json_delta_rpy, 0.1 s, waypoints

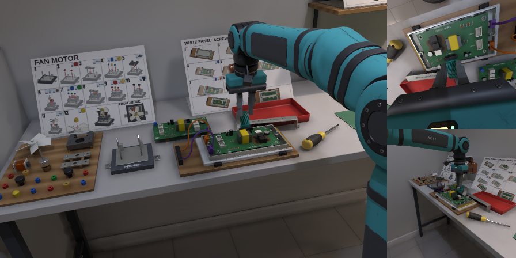R 659 187 124, 0 1 -100, -20 98 1, 22. Camera -210 266 566, 86 9 -50, 5 -100 -8

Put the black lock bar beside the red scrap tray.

{"arm": {"position": {"x": 3.0, "y": -2.8, "z": 0.2}, "rotation": {"roll": -0.2, "pitch": -0.4, "yaw": 1.4}}}
